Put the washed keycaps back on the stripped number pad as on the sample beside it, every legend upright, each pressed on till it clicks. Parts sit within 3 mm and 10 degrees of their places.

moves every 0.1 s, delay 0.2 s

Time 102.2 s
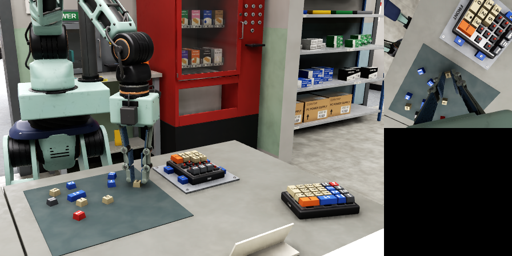C516 R470588461500600501598500483022e415462499

hold
R500500500499500500489
hold
hold
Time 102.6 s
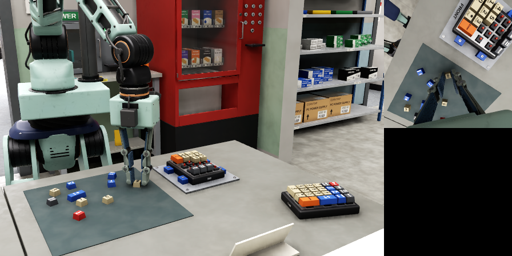C516 R470589461500600501598500483022e415462498

hold
hold
R500500500500500500495
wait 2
R500494500
R501488500500501500500
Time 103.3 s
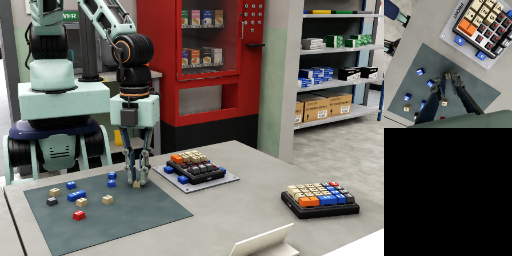C516 R470589461500600500598499483015e415462499

R504487502500508500500
R508489504501516500500
R514487506501526500500
R518485507500534501500
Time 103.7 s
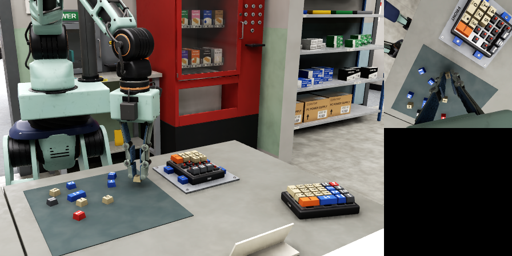C516 R470585461501600500597499478015e415460501

R522486509500539501500
R524488510499543500500
R523492510500544500500
R523495510500544500500
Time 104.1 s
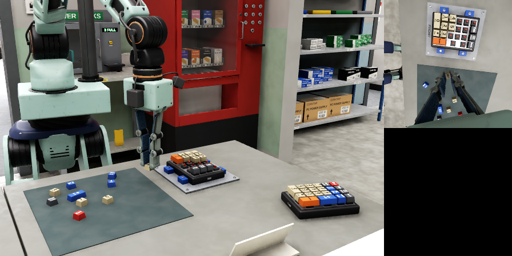C516 R478579464500600500575500434015e421458506

R523499510500544500500
R523500510499545500500
R523500510499544499500
R523500510500544499500
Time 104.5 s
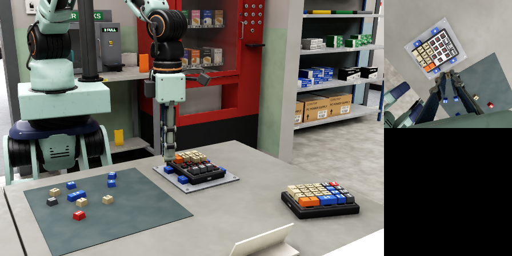C516 R488577469500600500517500402015e430458512

R524502510500544499500
R523503510500544500500
R520503509500538500500
R515502506500529499500
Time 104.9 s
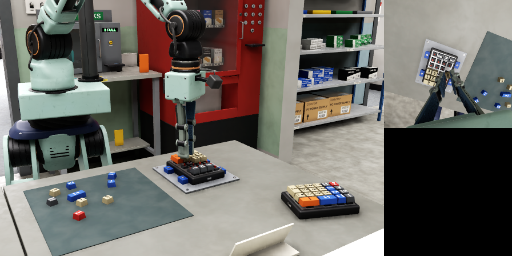C516 R498577473500600500452500412015e439460518

R510502504500520499500
R506501502500512500500e508503507
R503501501500505500500
hold
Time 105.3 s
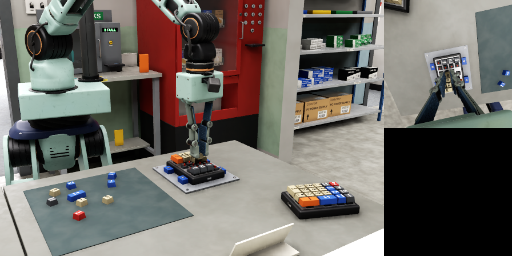C516 R505578476501600500418501443015e445463522

R499500500
R499500500500500500500
hold
R500500500
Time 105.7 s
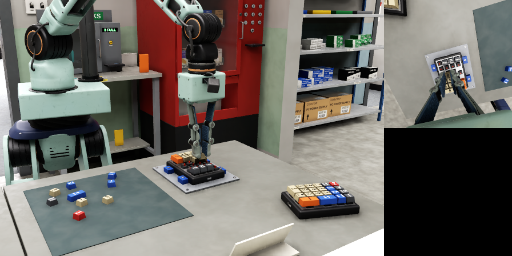C516 R506578477501600500415501447015e447463523

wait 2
R500504501500500500490
R499508501
R499508501
R500506500
R500506500
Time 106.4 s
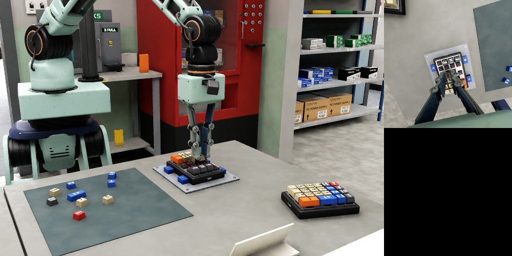C516 R506580477500600500415500447014e447464523

R500507500
R500507500
R500509500
hold
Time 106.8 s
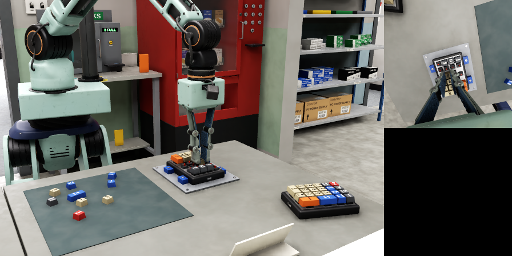C516 R506582477501600500415501447014e448465522

hold
R500504500
R500500500
hold
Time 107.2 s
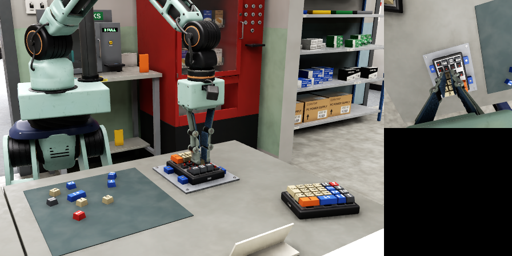C516 R506582477501600500415501447014e448465522

hold
R500499500500500500510
R500499500500500500507
hold
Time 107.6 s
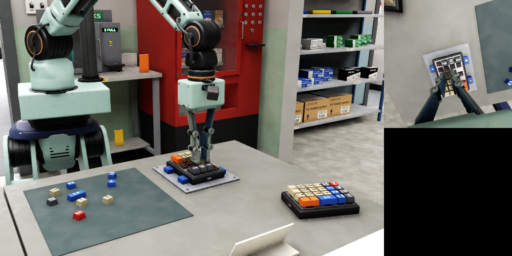C516 R506582477500600500415501447014e448465522

R500500500
hold
hold
R500493500
R498488499500499500500
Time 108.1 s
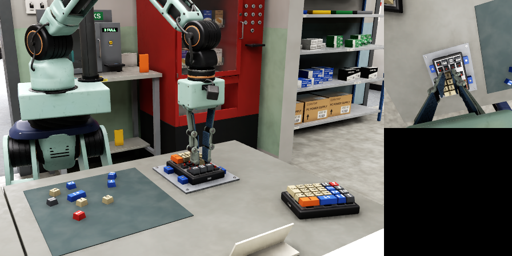C516 R506582477500600500415501447022e448465522

R491489496500494500500
R482495491500488500500
R471497484500481500500
R461498480500474501500
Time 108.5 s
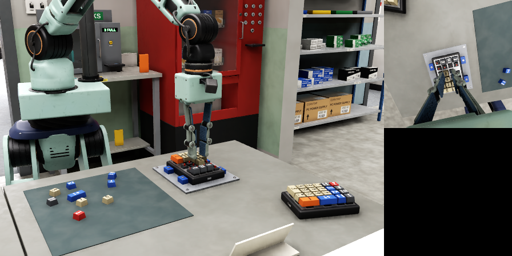C516 R503578476501600500419500442022e446463523

R453499476500470501500
R450500476501468500500
R450500475501466500500
R450500474500466500500
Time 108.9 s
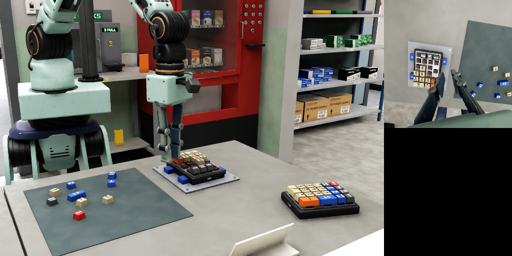C516 R485578466500600500448500415022e435458517

R450500475500466501500
R450501475500466501500
R450500475500467500500
R449501475500467500500
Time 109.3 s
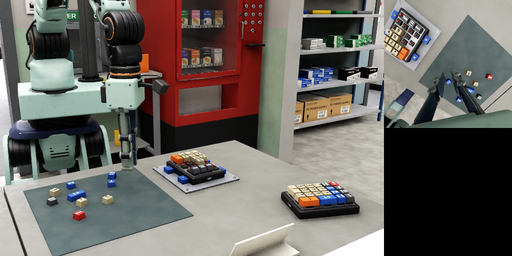C516 R463578455500600500498500400022e421455510

R450502475500466500500
R452506475500467501500
R458512478500472501500
R466518483500477500500
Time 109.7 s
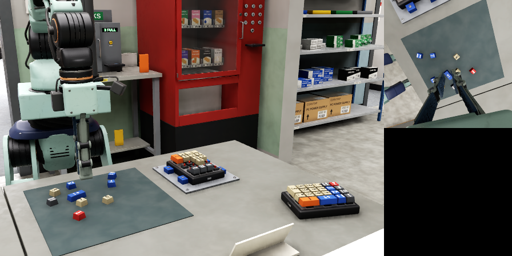C516 R442578444501600500547500412022e406455503

R478517490500485500500
R487512494499491500500
R495505497499496500500
hold
